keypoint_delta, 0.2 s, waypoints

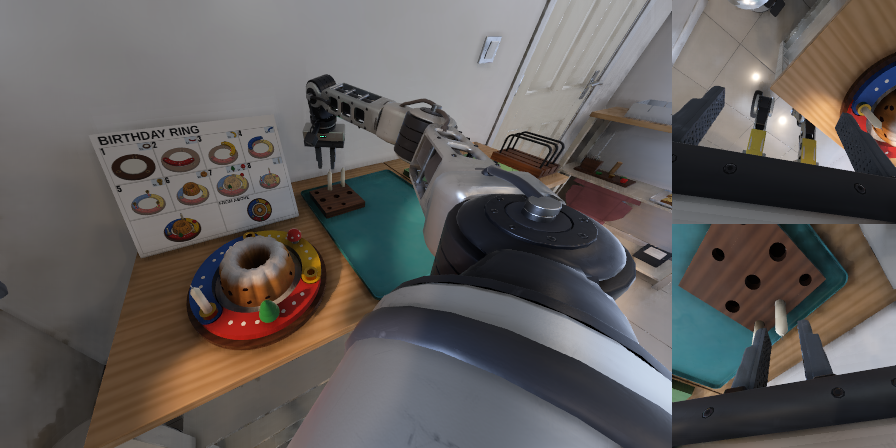R -30 307 656, 2 98 20, -99 0 12, 28. L -399 202 88, 0 100 0, 58 0 81, 110. Base. Head -54 40. Camera 437, 0 64 77, 100 0 0

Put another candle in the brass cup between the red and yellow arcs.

R507510522503500498504500502 L500500500 B500500500
